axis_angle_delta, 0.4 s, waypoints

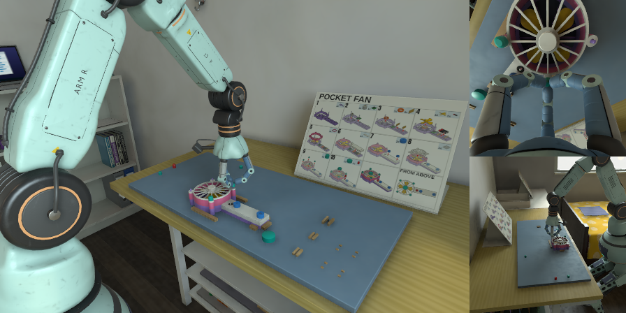R 408 13 70, -1 2 -100, 97 24 0, 8, tips 0 -12 132, 10 6 133, -10 6 132. Base. Camera -111 -498 441, 67 64 -37, 67 -74 -6

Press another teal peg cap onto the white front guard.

position: 0.0 0.0 -0.3; gripper: 0.0; thumb: 0.0 0.4 -0.2; index: -0.5 -0.3 -0.3; middle: 0.5 -0.3 -0.3
base: 0.0 0.0 0.0
